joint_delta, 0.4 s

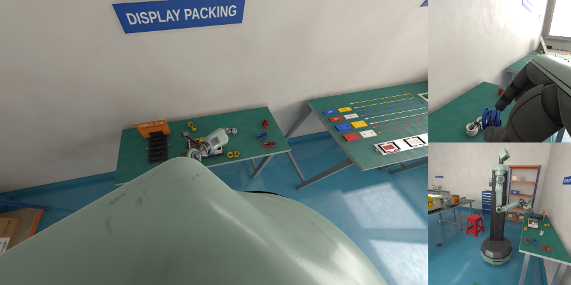R joints -81 -5 125 -58 -82 89, 338 413 956, 43 49 -76, 90 -23 37, 16, tips 20 32 149, 20 81 150, 8 53 76, -14 51 68. Torso joints 632. Base. Head 56 59. Camera 68 56 1597, 29 43 -85, 83 -56 0

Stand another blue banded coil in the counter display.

R409483472496418851485t501509498i501492498m500500500r500500500 B500500500 E500500
